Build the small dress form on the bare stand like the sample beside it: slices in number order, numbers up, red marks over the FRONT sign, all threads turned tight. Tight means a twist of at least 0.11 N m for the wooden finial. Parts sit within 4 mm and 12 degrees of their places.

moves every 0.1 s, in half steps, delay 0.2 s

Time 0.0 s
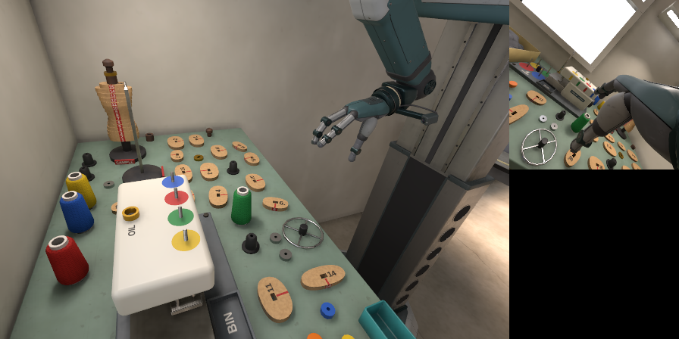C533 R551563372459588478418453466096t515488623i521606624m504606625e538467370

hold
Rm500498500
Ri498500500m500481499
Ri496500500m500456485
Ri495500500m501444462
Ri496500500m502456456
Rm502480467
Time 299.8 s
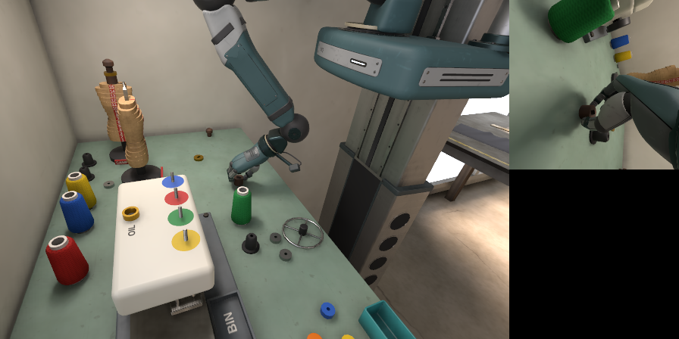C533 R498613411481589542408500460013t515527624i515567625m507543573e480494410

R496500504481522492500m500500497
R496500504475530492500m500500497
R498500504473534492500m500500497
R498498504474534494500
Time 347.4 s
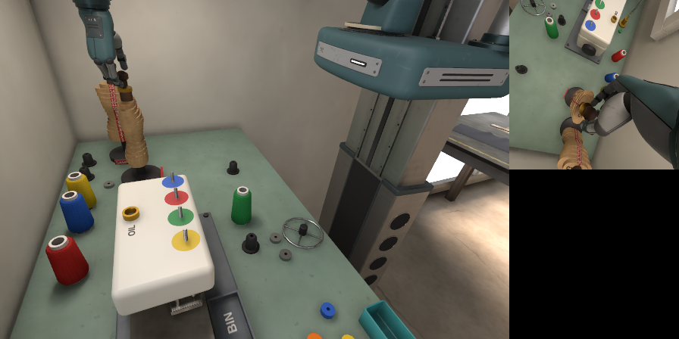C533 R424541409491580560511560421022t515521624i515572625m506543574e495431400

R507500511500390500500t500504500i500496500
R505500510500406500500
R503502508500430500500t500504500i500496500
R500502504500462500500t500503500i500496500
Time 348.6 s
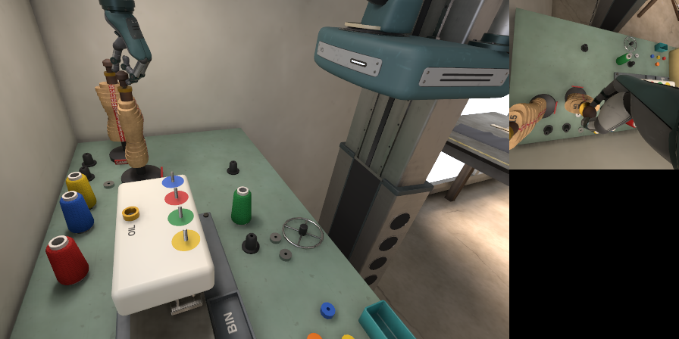C533 R425541410443580521575560472013t515527624i515566626m506544574e500425401

R491500491500612500500t501509498i501490498m500500497
R489500493500614500500m500500497
R488500497500614500500m500500497
R486500501500614500500
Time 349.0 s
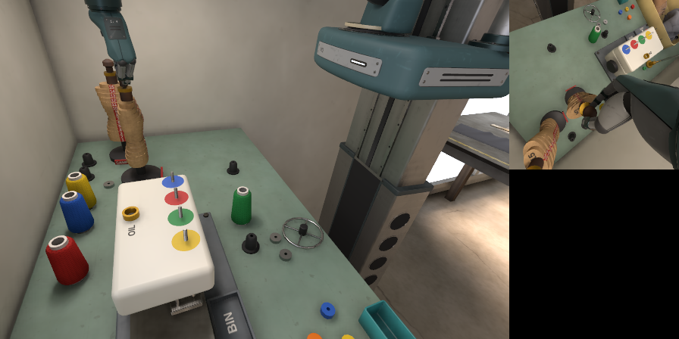C533 R425541410469580552541560431011t515528624i515565625m506544570e497428400

R488500503500614500500t502509498m500500497
R488500505500616500500
R489500509500616500500
R491500511500614502500m500500497
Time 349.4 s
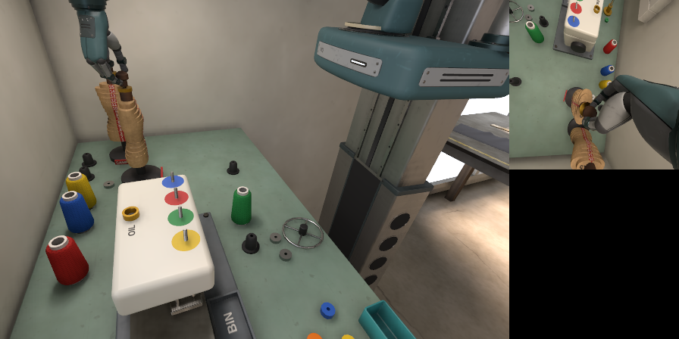C533 R424541409517580558478560423011t514528624i515565626m506544567e492434401

R493500511500614502500
R497500514500614500500
R499500514500614500500m500501499
R503500514500614500500
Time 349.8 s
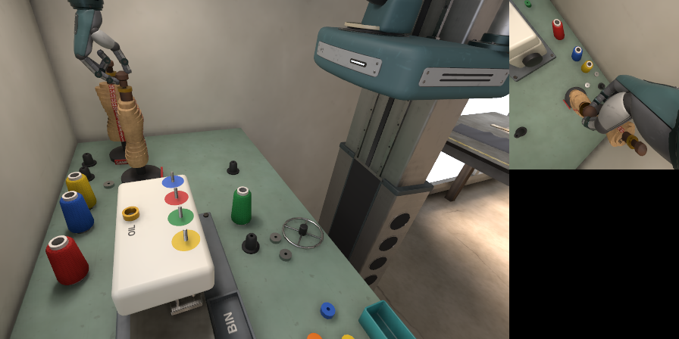C533 R423541410554580526428560465011t515528624i515565626m507544564e491437404

R505500512500614502500
R507500513500612500500
R511500511500614500500
R511500509500614500500
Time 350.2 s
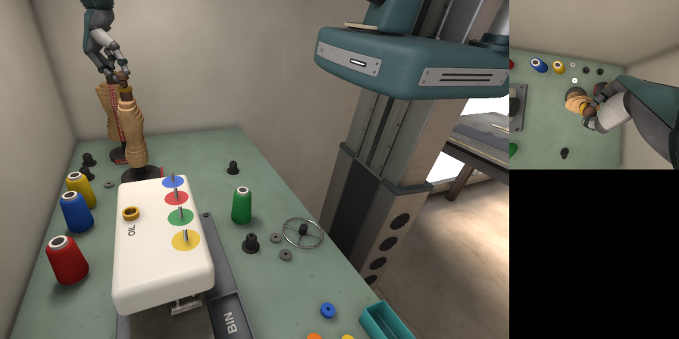C533 R423541411556580478426560529011t515528624i515565626m507545563e492436408

R514500505500614500500
R516500503500614500500
R516500501500614500500
R514500497500614500500
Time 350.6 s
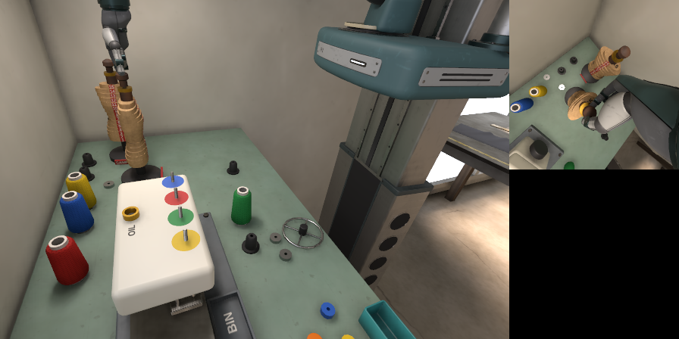C533 R424541411522580444471560574011t515528624i515565626m507545563e496431410

R514500495500614500500
R513500493500614500500
R511500491500614498500
R509500489500610498500
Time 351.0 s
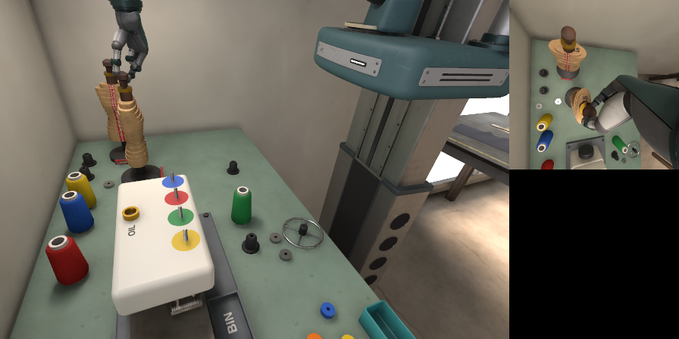C533 R425541412473580446535560572012t516528624i515565626m507545563e500426408

R505500490500594500500
R503500490500570500500t500507499i501493498
R500498494500540500500t500502499i500497499
R500498498500510498500t500499500i500501500
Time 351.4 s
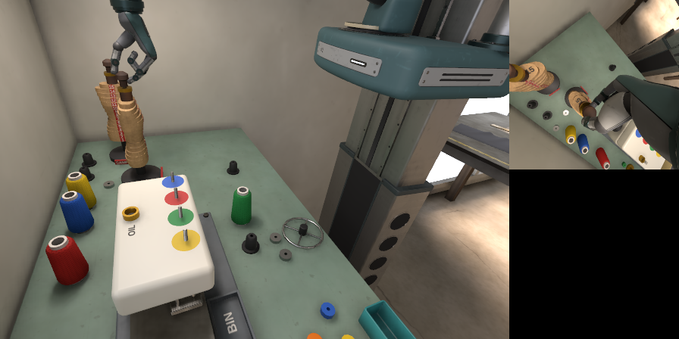C533 R425541411443580480575560527012t516528624i515564626m507545563e501424404

R500498502500476498500t500497500i500503500
R500500506500448500500t500495500i500505500
R497500510500420500500t500493500i500507500m500499505
R493498513500398500500t500496500m500499506
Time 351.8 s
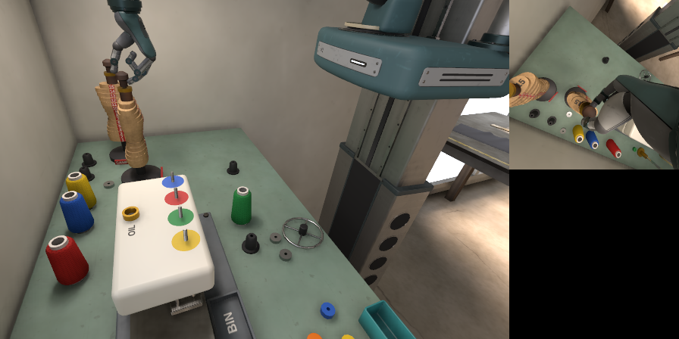C533 R425541411442580486578560519014t516527624i515567626m507545563e501424404

R491498511500388500500i500503500m500500506
R489500507500386500500m500500506
R488500505500386500500i500499500m500500506
R486500503500386500500
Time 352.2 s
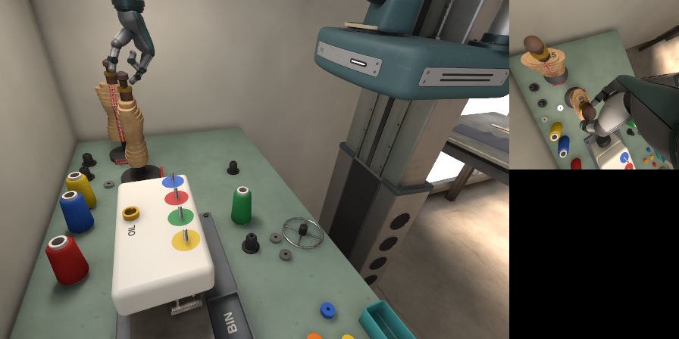C533 R425541412464580452549560563022t515521624i515573626m507544568e500425407

R486500501500386502500
R486500497500386502500
R489500493500386500500
R491500489500386500500
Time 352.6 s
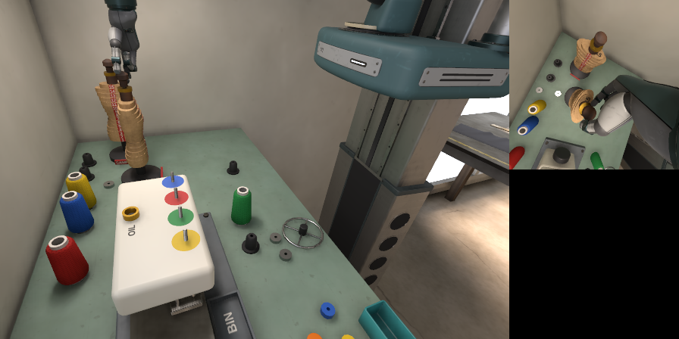C533 R424541412511580441486560579022t515521624i515572626m507544574e497429410

R491500489500386500500
R493500487500386500500
R497500488500386500500
R501500486500386500500
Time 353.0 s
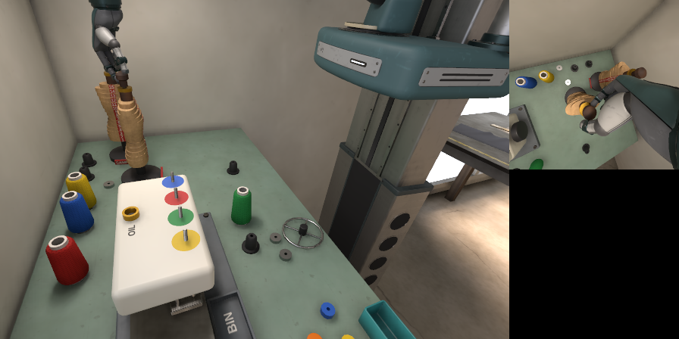C533 R423541411551580468433560543022t515521624i515572626m507544574e493435409

R501498486500386502500
R505500486500386500500
R507500489500388500500
R509500491500386500500
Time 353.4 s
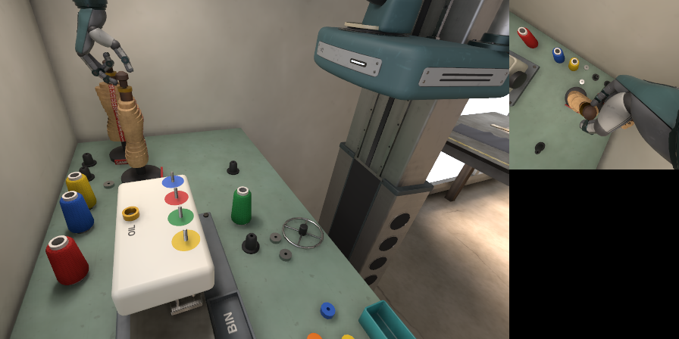C533 R423541410558580516423560479022t515521624i515572626m507544574e491437405

R511500493500386500500
R514500495500386500500
R514500497500386500500
R514498501500386500500
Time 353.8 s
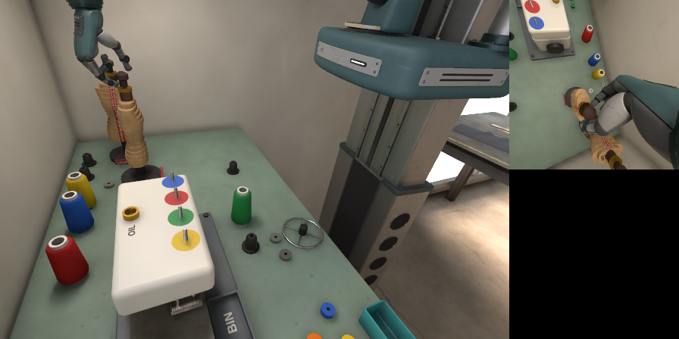C533 R424541409528580553463560429022t515521624i515572626m507544574e492435401

R514500503500386498500
R514500505500386498500
R509500509500386500500
R507500511500390500500t500504500i500494500
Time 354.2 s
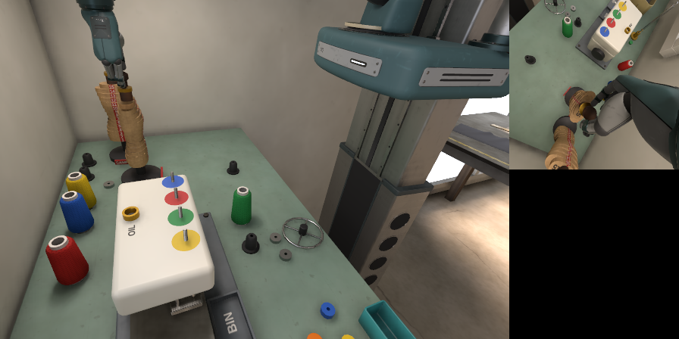C533 R425541410480580557527560425022t515521624i515572626m507544574e496429400

R505502510500408500500
R503502508500430500500t500504500i500494499
R500500504500460500500t500504500i500494499
Ri500494500
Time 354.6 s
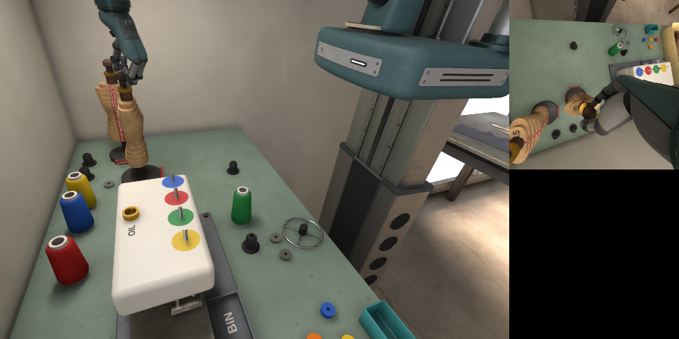C533 R425541410446580527571560465017t516524624i515569626m507544574e499425401

Rt500503500i500501500
Rt499501500i500499500
R498500500500504500500t500504499i501495498m500500499
R498502498500526500500t500508498i501490497m500500497
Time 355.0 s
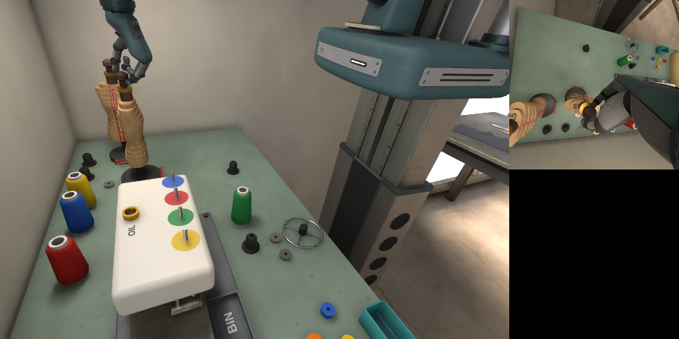C533 R425541410442580517577560478013t516526624i515565626m507544574e500425402

R499500494500552500500t501509498i502489497
R495500492500580500500t501509498i501489497m500500497
R491500491500602500500m500500497
R491500491500612500500t502507498i501492498m500500497
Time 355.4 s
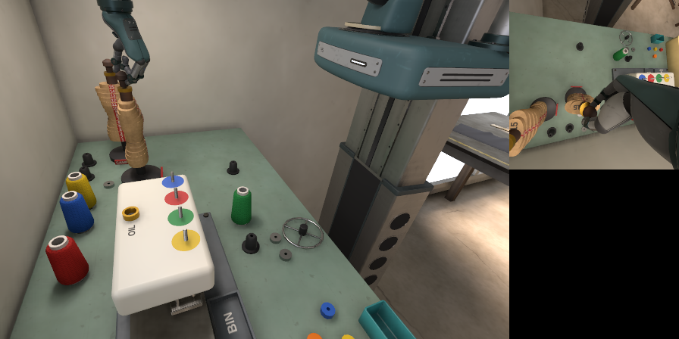C533 R425541410446580527571560464012t515528624i515565625m507544572e499425401

R489500493500614500500t501508498i501491498m500500497
R486500497500614500500i501490498m500500497
R486500499500614500500t501509498m500500497
R488500503500614500500i501490497m500500497
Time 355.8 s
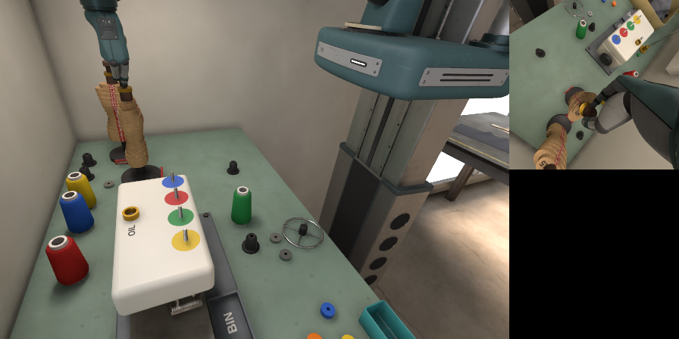C533 R425541410480580557526560424012t515528624i516565625m507544568e495430400

R487500507500614500500
R489500509500614502500t502509498m500501497
R491500511500614502500
R493500511500614500500
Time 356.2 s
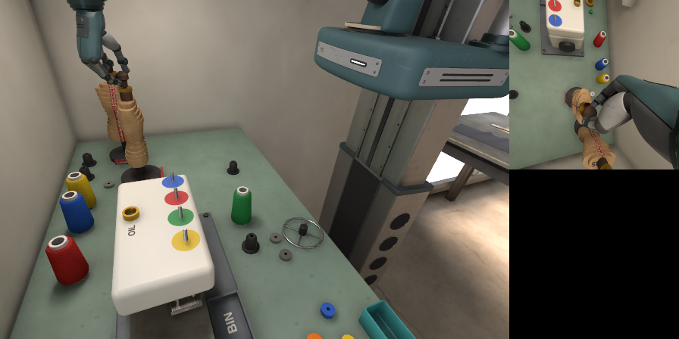C533 R424541410529580553462560430011t515528624i515565625m507544565e492436402

R497500514500614500500
R499500514500614500500
R503500514500614502500
R505500514500614502500
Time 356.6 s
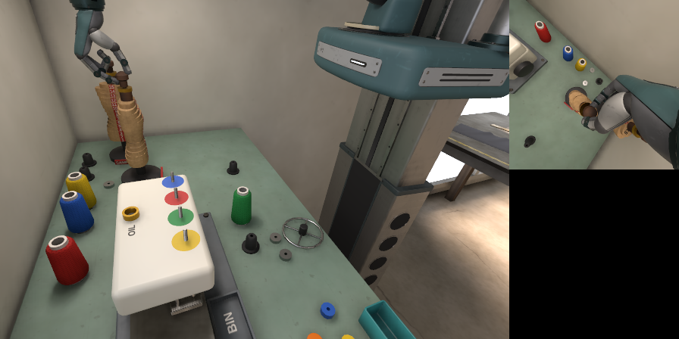C533 R423541410559580515423561480012t515528624i515565625m507545563e490438405

R507500513500614500500
R511500511500614500500
R513500509500614500500
R513500507500614500500
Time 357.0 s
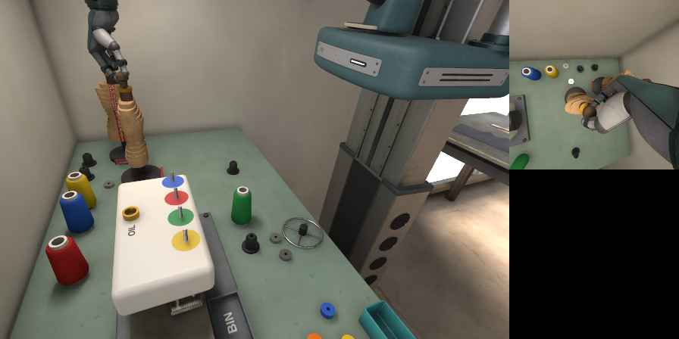C533 R423541411550580467433560544012t516528624i515565625m507545563e493435409

R514500503500614500500
R516500501500614500500
R514500497500614500500
R514500495500614500500
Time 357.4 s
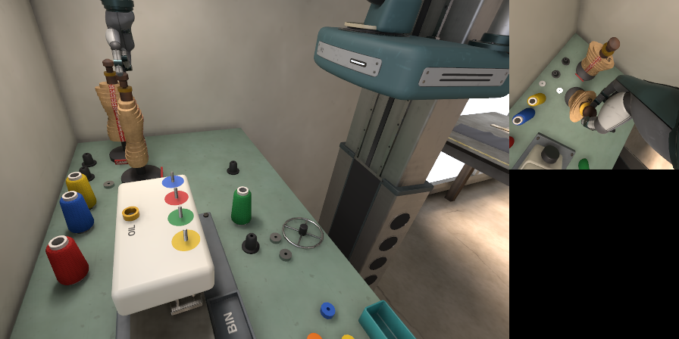C533 R424541412510580441487560579012t516528624i515565625m507545563e497429410

R513500493500614498500
R511500491500614498500
R509500489500610498500
R505500488500594500500
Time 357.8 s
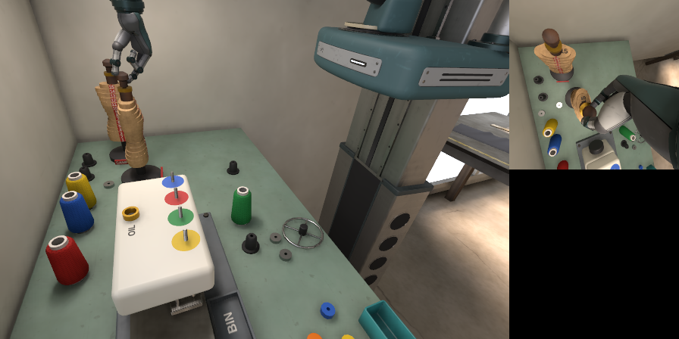C533 R425542411463580453549560563012t516528624i515564625m507545563e500425407

R503500490500572500500t500507498i501493498
R500498496500540500500t500502500i501497500
R500498498500510498500t500499500i500501500
R500498502500476500500t500497500i500503500
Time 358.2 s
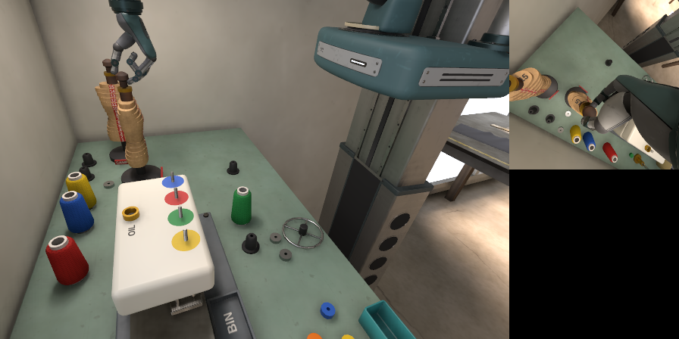C533 R425542411441580486578560518012t516528624i515564625m507545563e501424404

R498498506500444500500t500495500i500505500
R495498512500414500500t499494500i500506500m500499505
R493498513500394500500t499496500m500499506
R491500511500384500500
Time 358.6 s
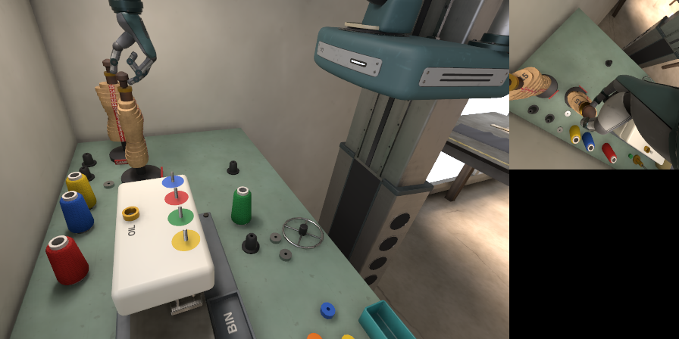C533 R425541411444580479575560528016t516525624i515568625m507545563e501424404

R489500507500382500500m499500506
R488500503500380500500m499500506
R486500501500380500500
R486500499500380500500m500500502
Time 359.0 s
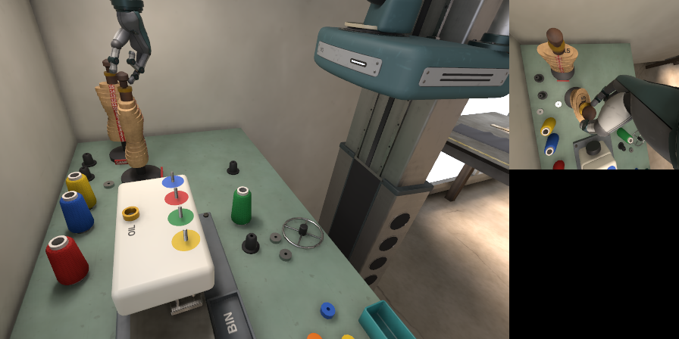C533 R425541412477580445532560573022t515521624i515572625m507544569e499426408

R486500497500382502500m500500501
R489500493500382502500
R491500489500380500500
R491500487500380500500
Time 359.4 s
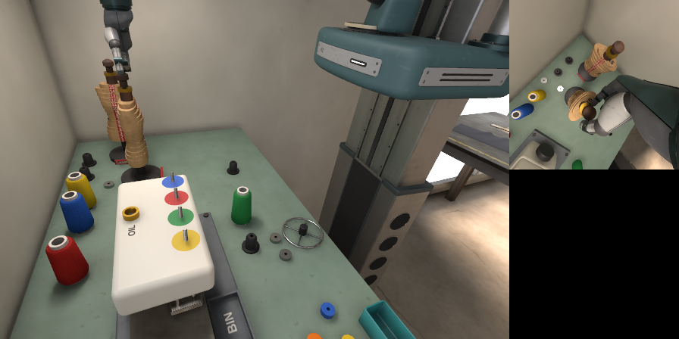C533 R424541412527580446465560571022t515521624i515573625m506544573e495431410

R495500488500380500500
R499500486500382500500
R501500486500382500500
R503500486500380500500
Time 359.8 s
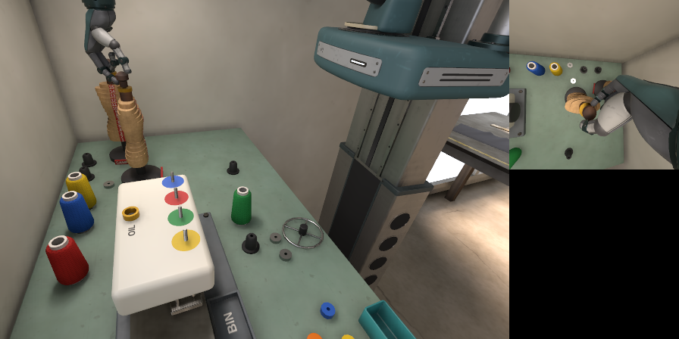C533 R423541411559580486423560519022t515521624i515573625m506544574e491437408

R507502489500384500500t500504500i500495500
R509502493500402500500
R508502495500426500500t500504500i500495500
R504500498500460500500t500504500i500495500
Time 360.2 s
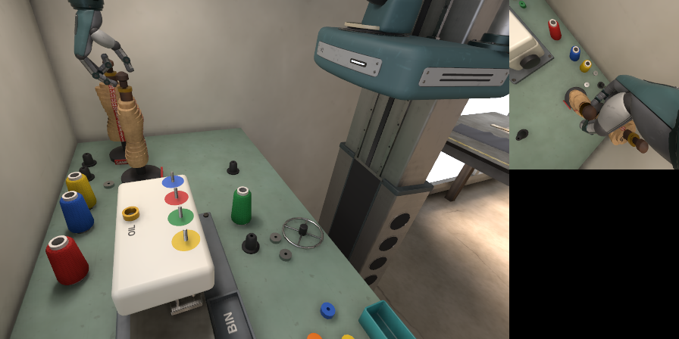C533 R423541410549580535435560454021t515521624i515572625m506544574e491437404

R502500500500486500500i500495500
Rt500503500i500495500
Rt500504500i500500499
Rt500501500i500497499
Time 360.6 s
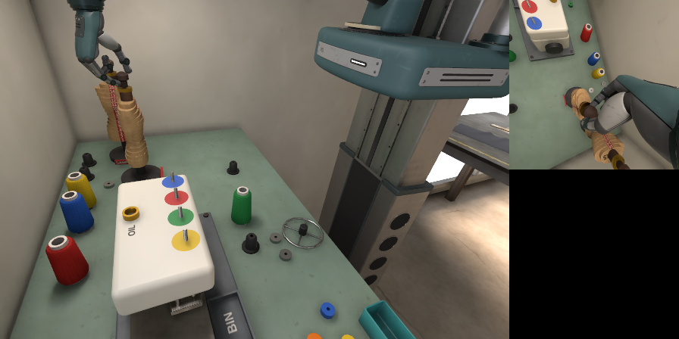C533 R424542410534580549454560435014t516526624i515567626m506544574e491436402

Rt500504499i501493498m500500499
Rt500506498i501490498m500500497
Rt500507498i501489498
R502500502t500508498i501489497m500500497
Rt500509498i501489497m500500497
Rt501509498m500500497
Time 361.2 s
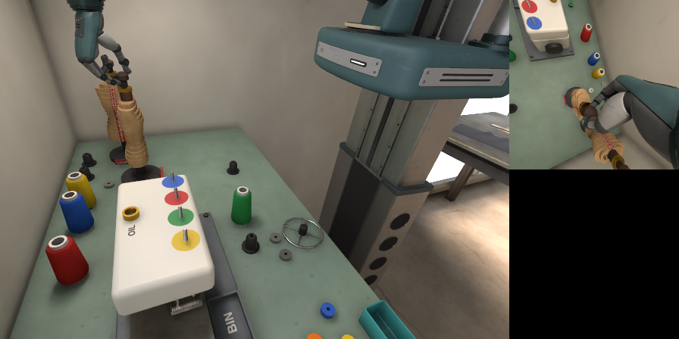C533 R424542410534580549454560435012t515528624i516565625m506544572e491436402

Rm500500497
R500498504500514500500m500500497
R498498506500536500500
R495500508500564500500m500500497
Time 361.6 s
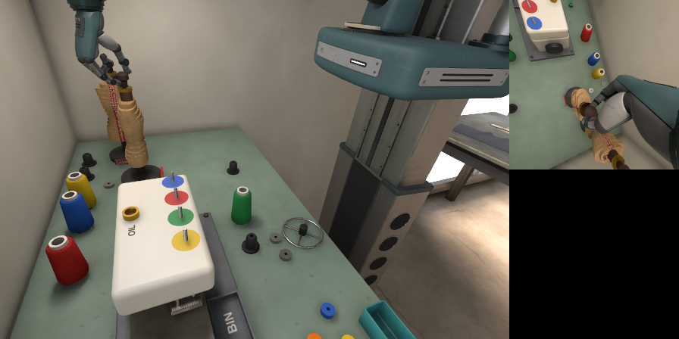C533 R424542410534580549454560435011t515528624i515565625m506544568e491436402

R495500510500590500500
R495500514500606500500m500500497
R497500516500612500500
R501500516500612500500
